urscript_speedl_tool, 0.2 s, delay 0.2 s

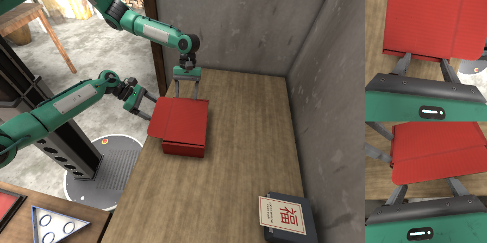R -133 557 511, 76 65 -11, -14 0 -99, 90. L -2 546 584, -6 91 -41, -99 0 15, 69. Base. Camera 633, -3 78 63, 100 3 0

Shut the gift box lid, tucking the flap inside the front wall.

speedl(in_tool([0.041, -0.002, -0.025, 0.00, 0.00, 0.00]), a=5) # right
rq_move(46) # right
speedl(in_tool([0.000, 0.000, 0.000, 0.00, 0.00, 0.00]), a=5) # left
rq_move(93) # left
set_base([0.000, 0.000, 0.00])
